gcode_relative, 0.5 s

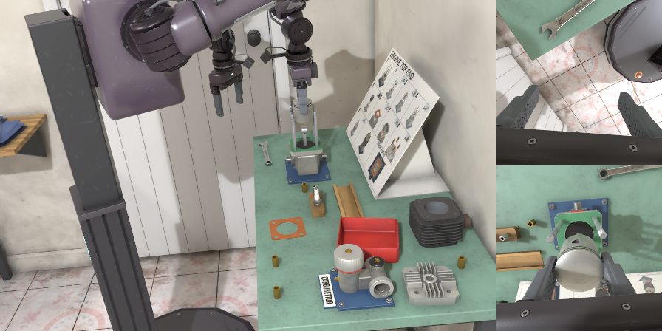R 472 -11 204, 0 -1 -100, 40 92 -1, 51. L 357 248 150, 0 0 -100, -85 -53 0, 95. Base. Camera -161 -1216 755, 31 83 -47, 91 -41 -11

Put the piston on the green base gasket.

T1 G91 G1 X0.2 Y0.2 Z-12.3 A0.0 B0.0 C0.0 S41.0
